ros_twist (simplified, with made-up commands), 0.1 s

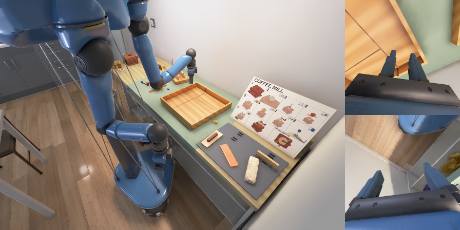R 269 -283 101, 0 0 -100, 0 100 0, 94. L 355 473 119, 5 6 -100, -2 100 6, 31. Base. Camera 398 -650 753, -14 73 -67, 99 15 -4

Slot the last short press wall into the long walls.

right_twist: {linear: {x: 0.000, y: 0.000, z: 0.000}, angular: {x: 0.00, y: 0.00, z: 0.00}}
right_gripper: {position: 0.094}
left_twist: {linear: {x: 0.090, y: -0.161, z: -0.003}, angular: {x: 0.00, y: -0.05, z: -0.36}}
left_gripper: {position: 0.031}
cmd_vel: {linear: {x: 0.000, y: 0.000}, angular: {z: 0.00}}
